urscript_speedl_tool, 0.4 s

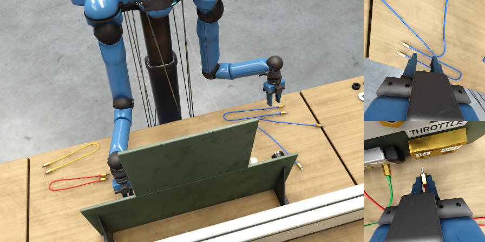R -312 1406 555, 11 90 -41, -97 0 -26, 15. L 389 1340 1036, 11 97 -24, -91 0 -41, 37. Base. Camera 1473, -5 82 57, 100 6 0

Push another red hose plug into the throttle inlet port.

speedl(in_tool([0.007, 0.003, 0.005, 0.00, 0.00, 0.00]), a=5) # right
rq_move(255) # right
speedl(in_tool([0.000, 0.000, 0.000, 0.00, 0.00, 0.00]), a=5) # left
rq_move(153) # left
set_base([0.000, 0.000, 0.000])
